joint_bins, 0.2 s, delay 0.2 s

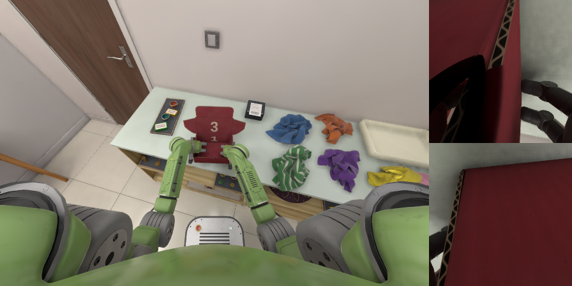R joints -18 -30 52 74 13 -73 -45, 529 -82 22, 57 7 -82, 6 99 12, 13, tips 18 -29 131, 18 0 122, -18 0 122, -18 -26 130. L joints -8 -16 33 84 33 -79 -72, 554 89 26, 52 -24 -82, 23 96 -14, 21, tips 18 28 134, 18 -9 126, -18 -8 126, -18 31 132. Torso joints 733. Base. Head 0 57. Camera 102 0 767, 54 0 -84, 0 -100 0

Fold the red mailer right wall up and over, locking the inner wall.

130 128 127 128 129 130 126 0 128 127 129 128 128 128 128 128 128 128 127 129 130 129 127 127 128 130 125 0 129 123 125 128 136 123 128 136 123 128 120 123 128 128 128 128 128 128
